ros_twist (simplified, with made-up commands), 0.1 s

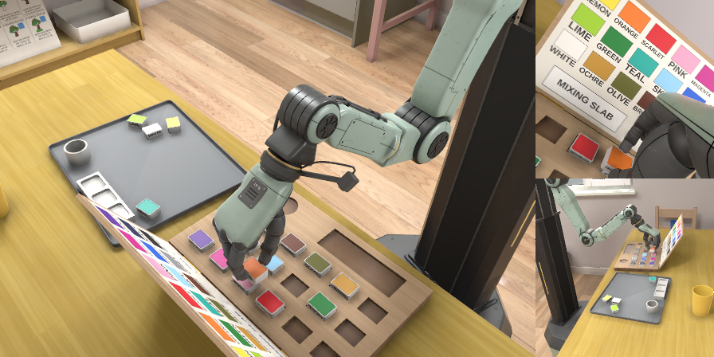R 638 113 943, 0 0 -100, 98 20 0, 13, tips 20 34 149, 21 78 150, 8 53 78, -13 51 69. Base. Camera 865 564 1607, -36 -64 -68, -87 49 0

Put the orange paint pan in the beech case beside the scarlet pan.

twist: {linear: {x: -0.042, y: 0.231, z: -0.012}, angular: {x: 0.00, y: 0.00, z: 0.00}}
gripper: {position: 0.000}
thumb: {thumb_x: 0.000, thumb_y: 0.000, thumb_z: 0.000}
index: {index_x: 0.000, index_y: 0.000, index_z: 0.000}
middle: {middle_x: 0.000, middle_y: 0.000, middle_z: 0.000}
ring: {ring_x: 0.000, ring_y: 0.000, ring_z: 0.000}
cmd_vel: {linear: {x: 0.000, y: 0.000}, angular: {z: 0.00}}
